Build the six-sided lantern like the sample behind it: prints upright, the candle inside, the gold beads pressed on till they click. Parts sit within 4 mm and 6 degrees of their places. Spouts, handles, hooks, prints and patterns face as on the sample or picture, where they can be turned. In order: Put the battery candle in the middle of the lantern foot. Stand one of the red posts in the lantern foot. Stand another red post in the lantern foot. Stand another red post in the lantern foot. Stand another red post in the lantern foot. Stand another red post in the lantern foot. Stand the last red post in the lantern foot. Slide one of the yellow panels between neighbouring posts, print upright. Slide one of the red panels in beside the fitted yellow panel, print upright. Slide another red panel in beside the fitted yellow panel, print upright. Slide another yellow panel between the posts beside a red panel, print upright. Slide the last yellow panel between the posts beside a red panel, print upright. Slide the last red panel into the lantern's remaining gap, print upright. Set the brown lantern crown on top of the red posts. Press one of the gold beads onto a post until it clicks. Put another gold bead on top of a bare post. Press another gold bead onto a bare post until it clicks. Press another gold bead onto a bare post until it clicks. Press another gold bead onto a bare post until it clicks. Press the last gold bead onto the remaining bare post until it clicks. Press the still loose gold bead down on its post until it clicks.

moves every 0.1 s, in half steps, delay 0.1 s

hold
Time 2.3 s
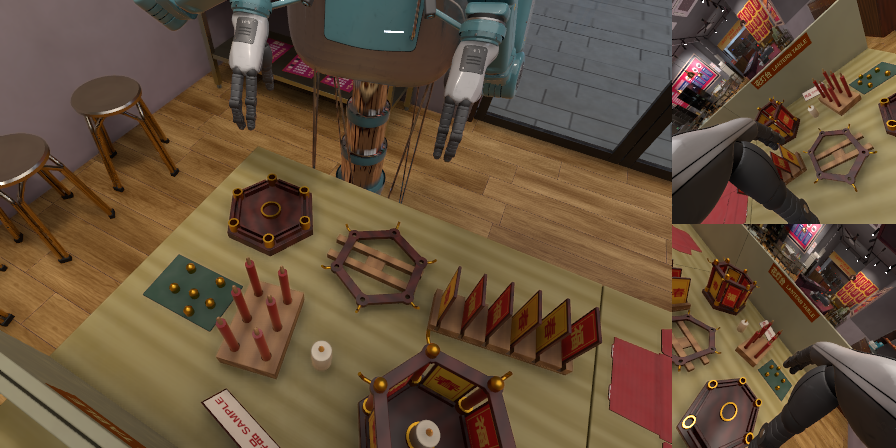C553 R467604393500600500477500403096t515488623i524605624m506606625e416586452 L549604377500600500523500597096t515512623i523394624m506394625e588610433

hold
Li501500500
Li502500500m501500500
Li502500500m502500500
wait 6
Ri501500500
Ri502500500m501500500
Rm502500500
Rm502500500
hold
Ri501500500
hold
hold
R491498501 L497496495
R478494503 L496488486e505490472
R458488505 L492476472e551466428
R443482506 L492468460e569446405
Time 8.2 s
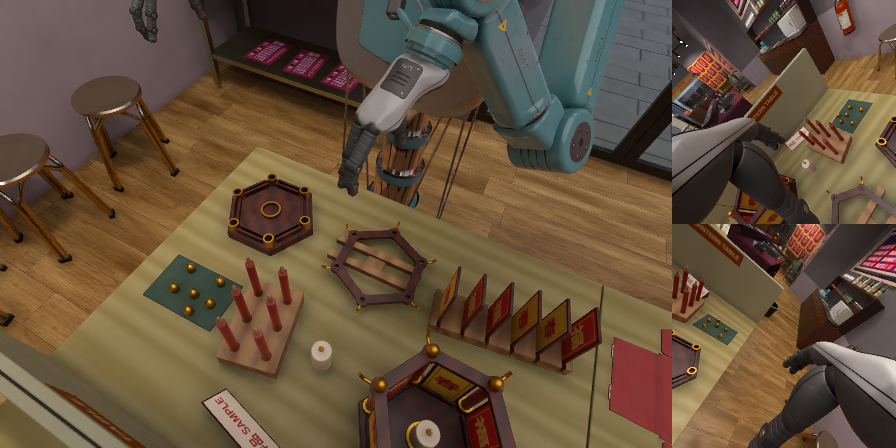C553 R424592435500600500435500424096t515488623i524605624m506606625e438553527 L516592343500600500565500576096t515512623i523394624m506394625e583595359

R498546499e498538499 L498546499e505540491
R498556499e497538501 L499556497e511542491
R500550500e497536501 L501552498e509540490
R502546501e498534499 L502546501e506538489
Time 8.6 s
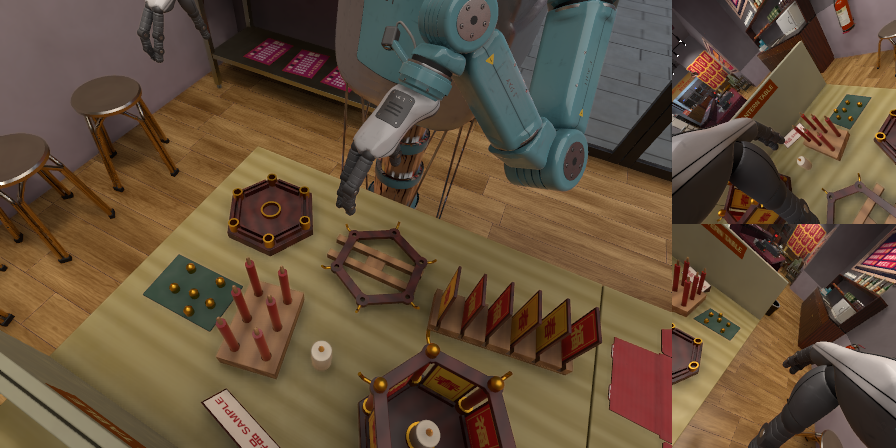C553 R424603435500600500435500424096t515488623i524605624m506606625e438561527 L516603343500600500565500576096t515512623i523394624m506394625e585604357

R500542500e496530499 L500540500e502536486
R500542500e496528499 L498542499e502536486
R500542500e496526501 L500542500e502536486
R500542500e496524501 L500542500e502536486
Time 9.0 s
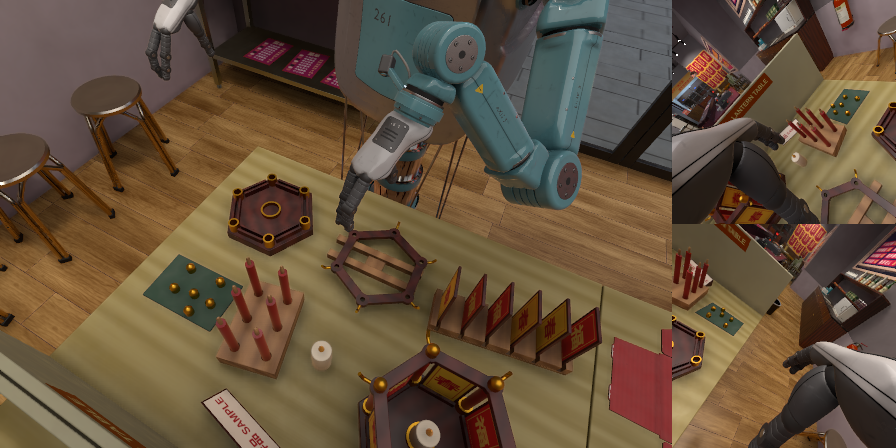C553 R424612435500600500435500424096t515488623i524605624m506606625e437567527 L516612343500600500565500576096t515512623i523394624m506394625e586612354

R500538500e496520501 L500540500e501534484
R500532500e496514501 L500532500e497532482
R500522500e497508501 L502522501e493526483
L502508501e495512490
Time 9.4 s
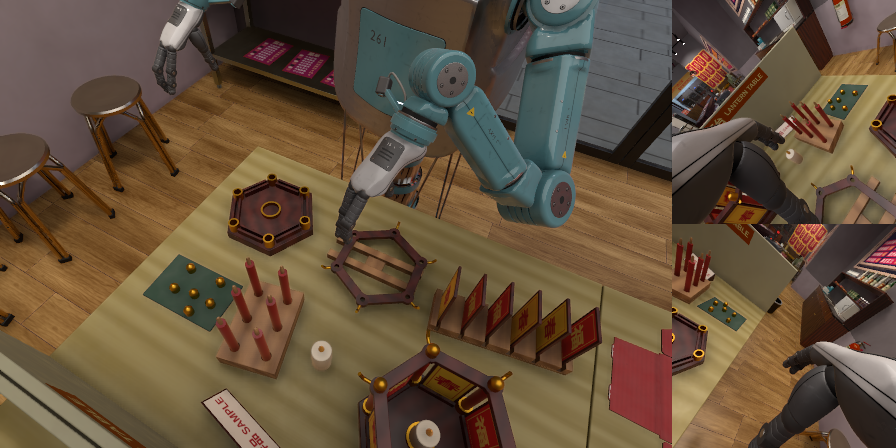C553 R424619435500600500435500424096t515488623i524605624m506606625e436571528 L516619343500600500565500576096t515512623i523394624m506394625e585619351

R502500501
hold
hold
hold
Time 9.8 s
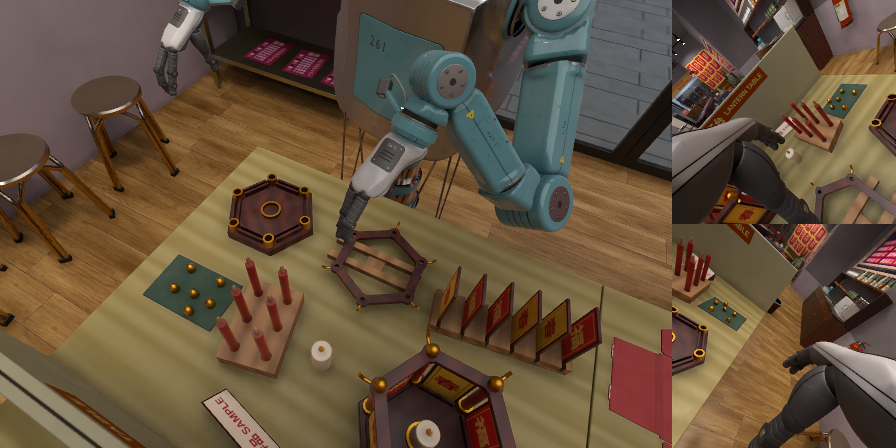C553 R424619435500600500435500424096t515488623i524605624m506606625e436570528 L516619343500600500565500576096t515512623i523394624m506394625e585619350

R492502506 L494512487t500497501i500506501m500503500e513492492
R485502514 L486524472t500492501i500512501m500509500e524486485
R474500521 L479540449500502500500t500489501i501514501m500512500e524490491
R466500527 L470554431t500488500i501512500m500512500e519500500
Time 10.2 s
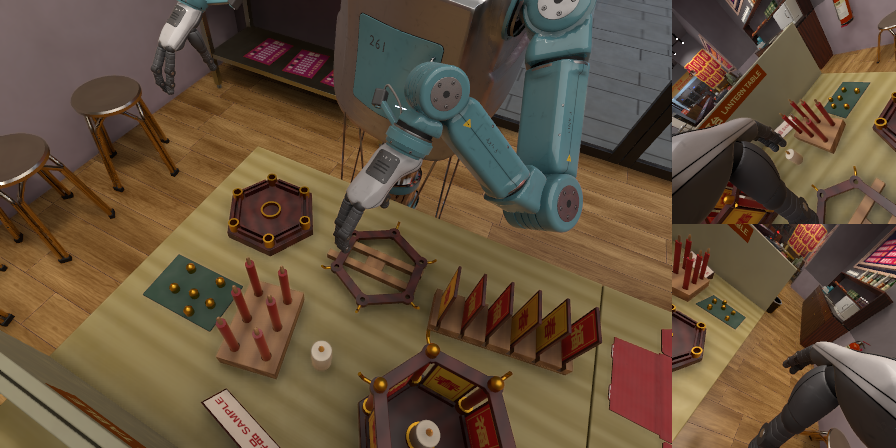C553 R421619438500600500435500424096t515488623i524605624m506606625e438560529 L513624337500600500566500576085t515504625i523406626m506402625e589617349

R469500523 L465560421500502500500t500489500i500511500m500512500
R480500516 L466562419t500488500i500504500m500512500
R491500510 L464564418499504502500t500494500i500504500m500505500e487508506
R497500503 L464564418t500495500i500504500m500505500e479508508
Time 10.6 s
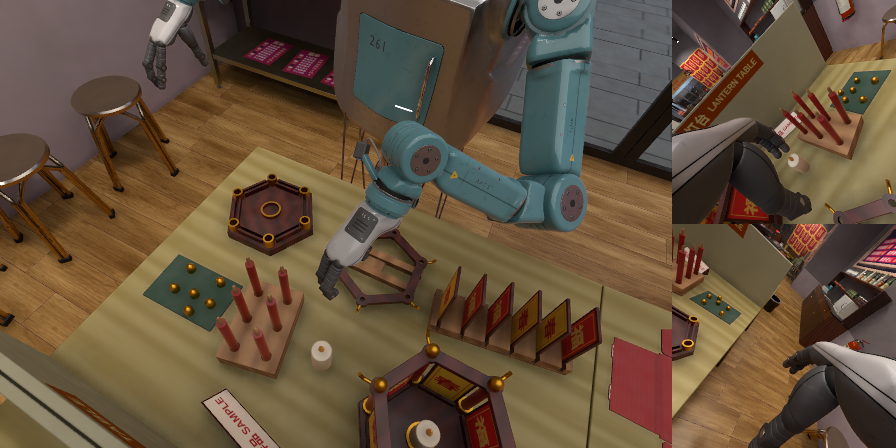C553 R416619442500600500435500424096t515488623i524605624m506606625e441551531 L506637320501600501567499574061t515491624i524415626m506416625e588618349

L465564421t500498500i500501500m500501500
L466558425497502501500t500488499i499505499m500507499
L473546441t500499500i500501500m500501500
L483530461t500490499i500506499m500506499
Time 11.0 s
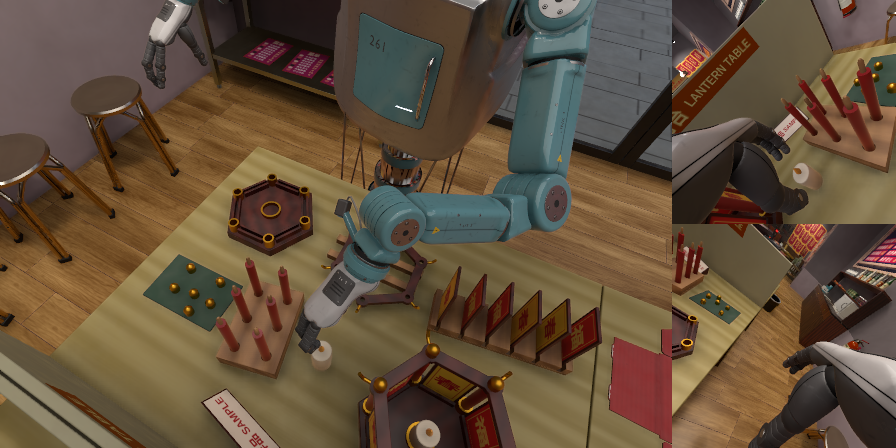C553 R416619442500600500435500424096t515488623i524605624m506606625e441551531 L499649305501600501568499573049t515484624i523420625m506420625e582617349

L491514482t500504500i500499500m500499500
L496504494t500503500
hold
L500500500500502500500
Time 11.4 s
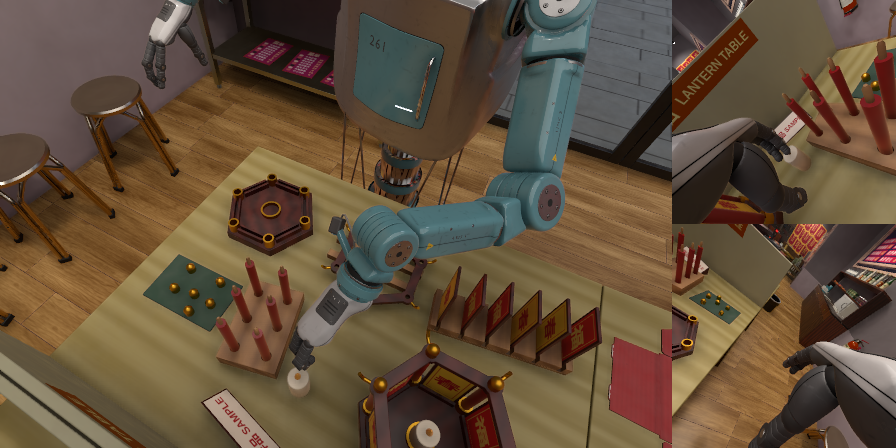C553 R416619442500600500435500424096t515488623i524605624m506606625e441551531 L498651302500600500568500573052t515487624i523419625m506419625e580617349

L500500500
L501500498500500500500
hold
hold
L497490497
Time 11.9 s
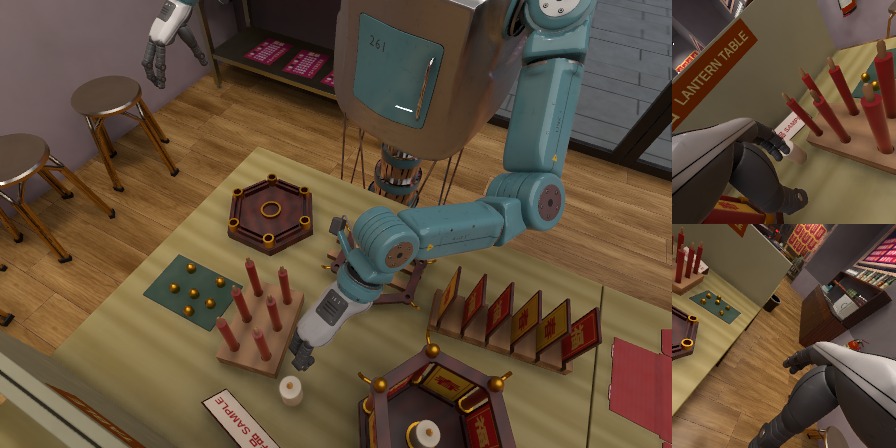C553 R416619442500600500435500424096t515488623i524605624m506606625e441551530 L498651302500600500568500573053t515487624i523419625m506419625e580617349

L492482491
L477486473500496500500
L464500456500492500500
L454508447500490500500
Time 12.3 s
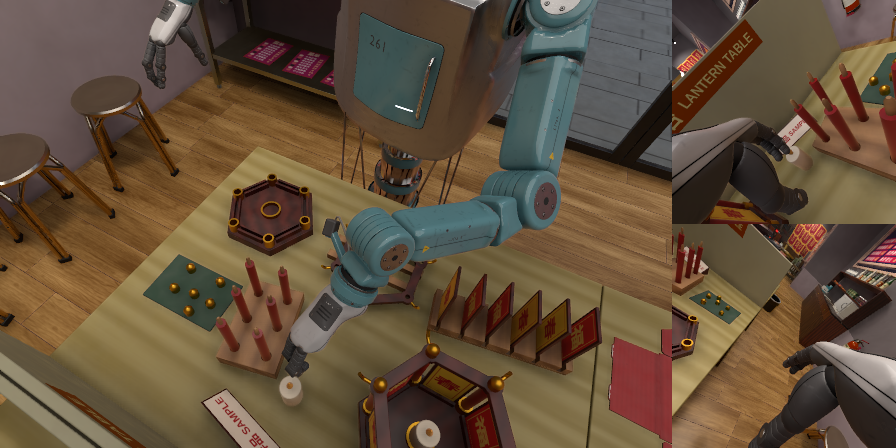C553 R416619442500600500435500424096t515488623i524605624m506606625e441551531 L494649297500600500566500575053t515487624i523419625m506419625e574613348

L455510445499490502500
L465508459499492502500
L479506474
L492502487498498499500
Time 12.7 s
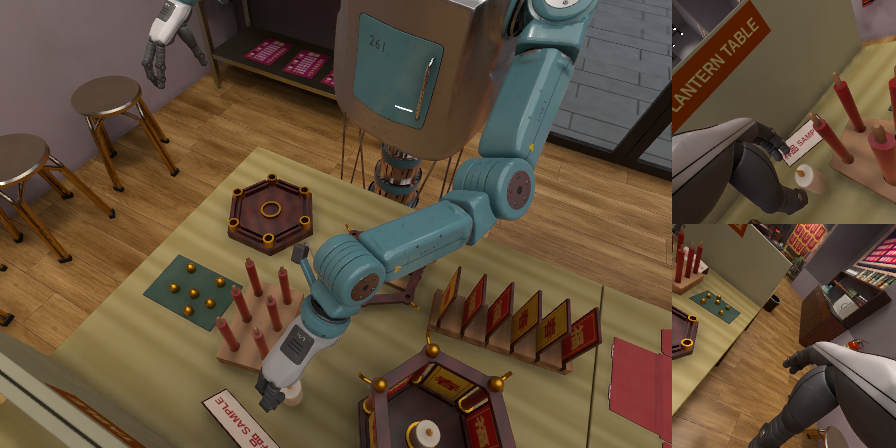C553 R416619442500600500435500424096t515488623i524605624m506606625e441551530 L487650288500600501562500578053t515487624i523419625m506419625e562606347

L497500495
hold
hold
hold
L500514500
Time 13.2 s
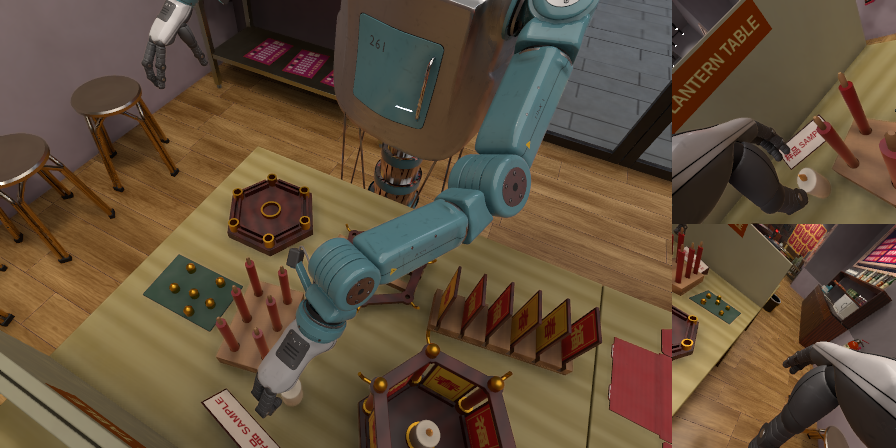C553 R416619442500600500435500424096t515488623i524605624m506606625e441551530 L486650287500600500562500579053t515487624i523419625m506419625e561606347

L500530500
L500548500
L498556499
L497550501
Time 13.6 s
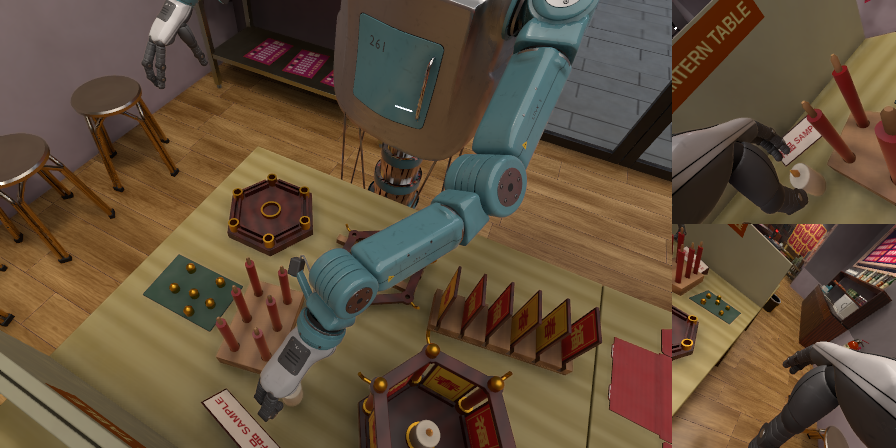C553 R416619442500600500435500424096t515488623i524605624m506606625e441551530 L486659287500600500562500579053t515487624i523419625m506419625e559607349

L500536500
L502518501
L500506500
hold
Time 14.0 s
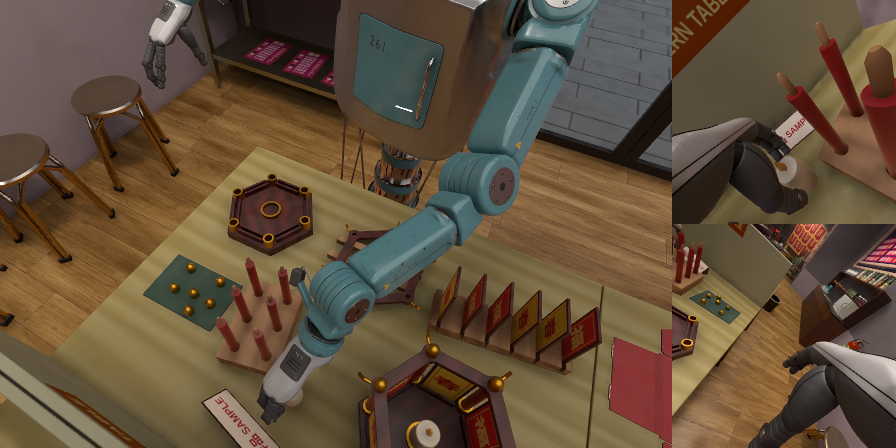C553 R416619442500600500435500424096t515488623i524605624m506606625e441551530 L486664287500600500562500579053t515487624i523419625m506419625e558608350

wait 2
Lt500495500i500505500m500504500
hold
Lt500495500i500505500m500504500
Lt500496500i500504500m500504500
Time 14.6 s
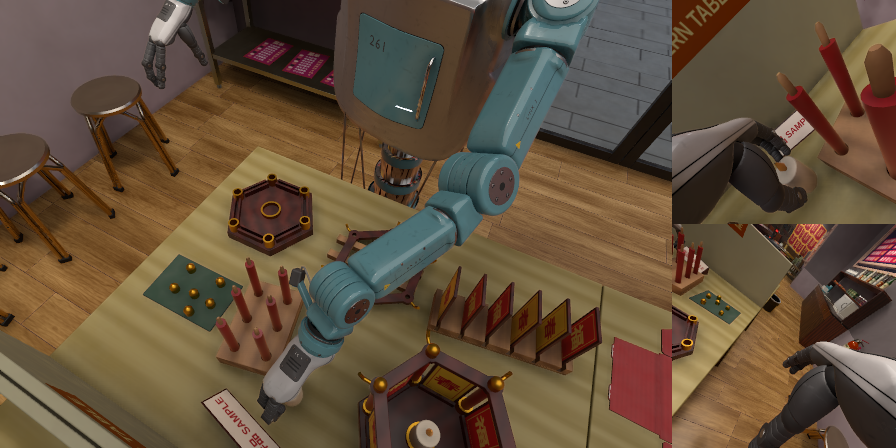C553 R416619442500600500435500424096t515488623i524605624m506606625e441551530 L486664287500600500562500579045t515483624i523423625m506423625e558608350

Lt500496500i500504500m501504500
Li500504500m501504500
Lt500497500i500504500m500504500
Lt500496500i500504500m500504500
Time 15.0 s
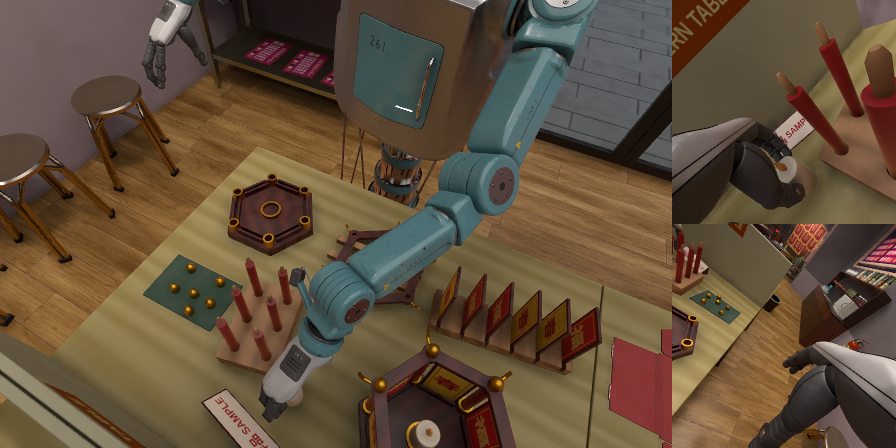C553 R416619442500600500435500424096t515488623i524605624m506606625e441551530 L486664287500600500562500579037t515479624i523428625m507427625e558608350

Li500504500m500504500
Lt500496500i500504500m500504500
Lt499500500i501500500m500499500
Lt500495499i500501500m500501500
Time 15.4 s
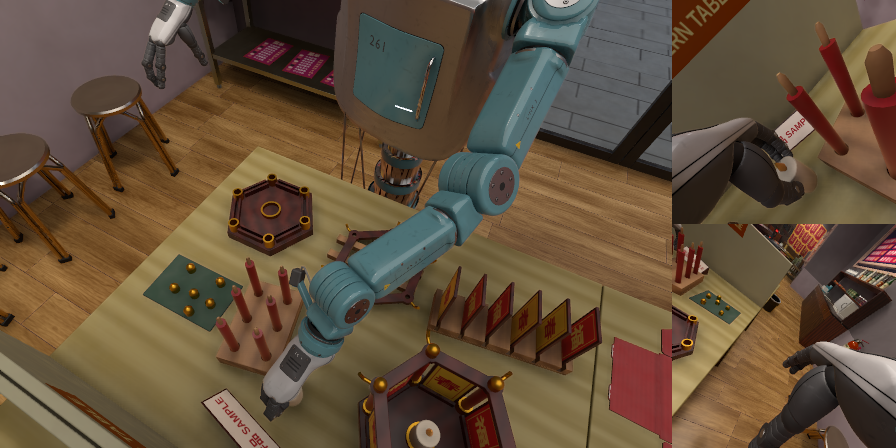C553 R416619442500600500435500424096t515488623i524605624m506606625e441551530 L486664287500600500562500579031t515478625i524431625m507431625e558608350

L500492500
L500476500t501494499i499503499m500503499
L502456507
L507440517
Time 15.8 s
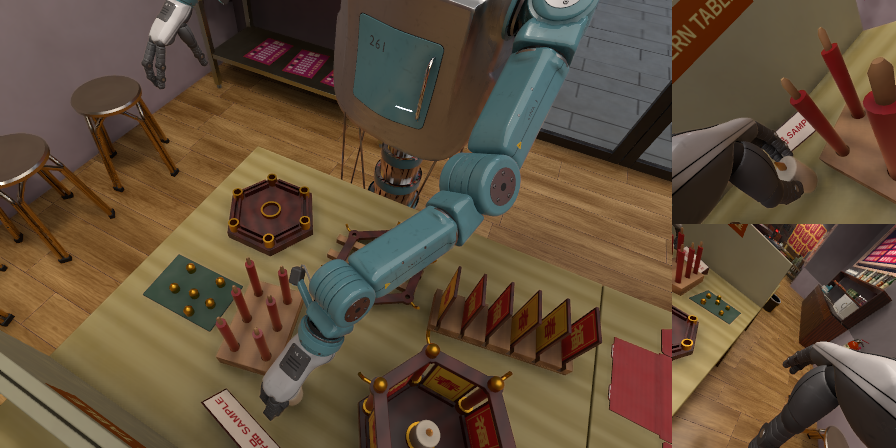C553 R416619442500600500435500424096t515488623i524605624m506606625e441551530 L486661287500600500562500579031t515477624i524431625m507430625e560608349

L517440537
L526454561
L532472580e563540506
L537486592e563540512
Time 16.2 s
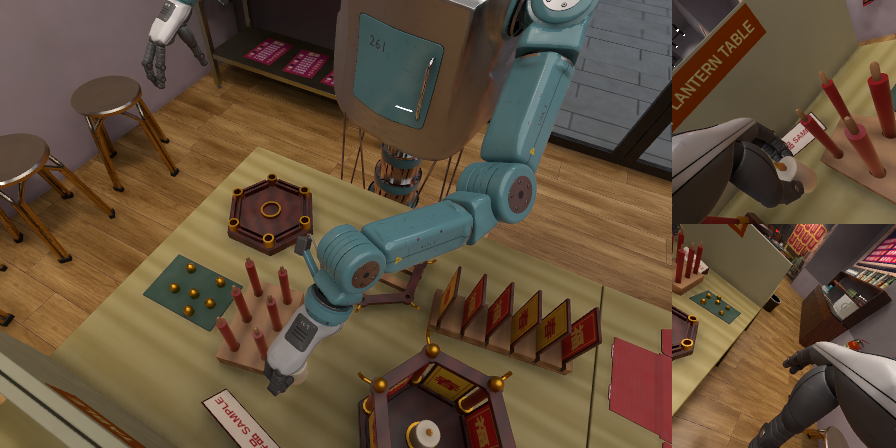C553 R416619442500600500435500424096t515488623i524605624m506606625e441551530 L490650297500600499562501579031t515477624i523431625m507431625e571614349

L539494599e559540519
L538498601e553538524
L534498602
L525498603
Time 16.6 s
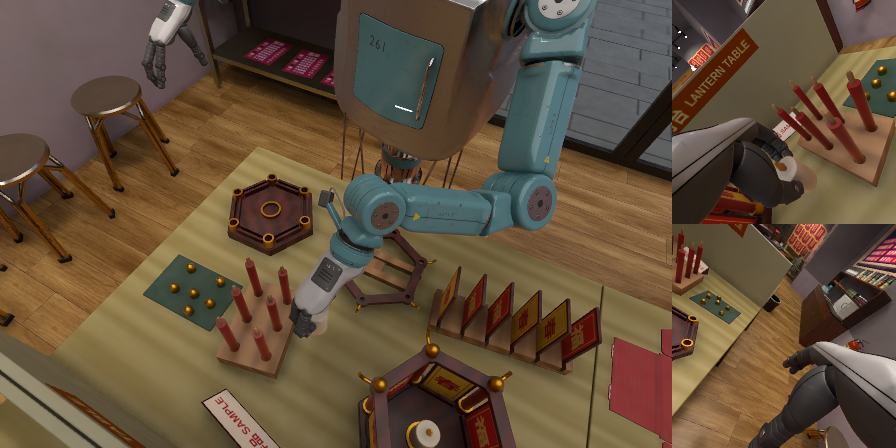C553 R416619442500600500435500424096t515488623i524605624m506606625e441551531 L498648318500600499562501579031t515477624i523431625m507431625e583623354

L514498604
L501498606
L484496604
L471496602
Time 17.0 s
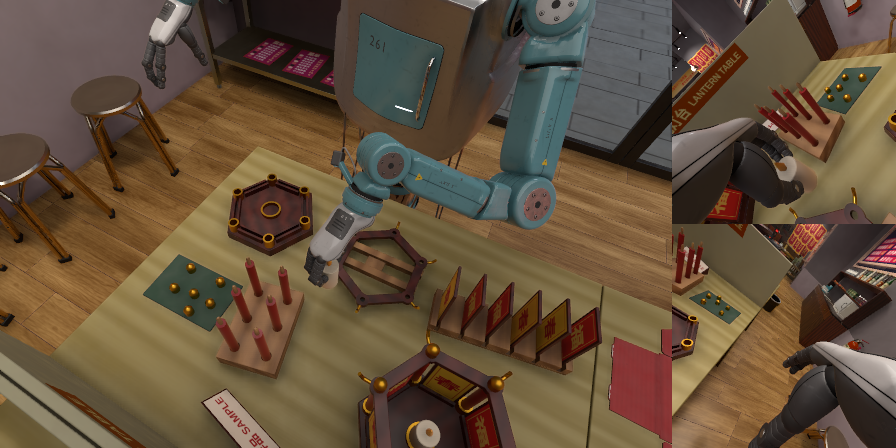C553 R416619442500600500435500424096t515488623i524605624m506606625e441551531 L500647340500600499562501579031t515477624i523431625m507431625e582628361

L457496598
L445496591
L436496584e427500537
L431496580e425494536
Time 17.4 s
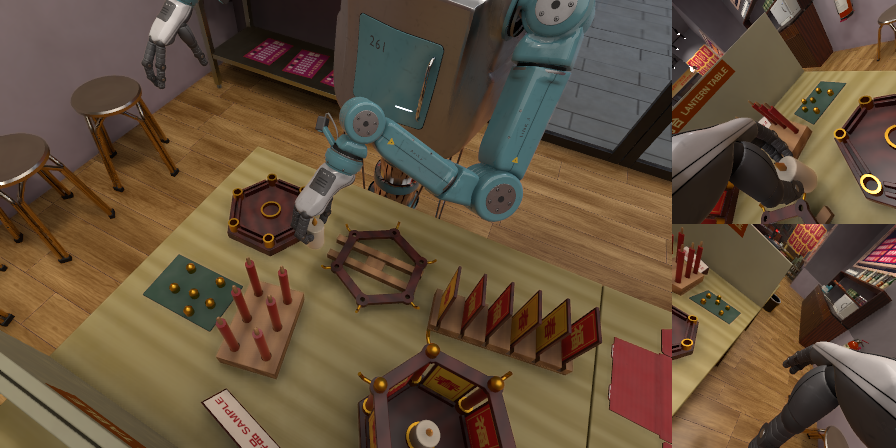C553 R416619442500600500435500424096t515488623i524605624m506606625e441551530 L490646360500600500562500579031t515477624i523431625m507431625e568630369

L428496577e423490542
L426496577e425484543
L430504572e434474529
L437518563e445470513
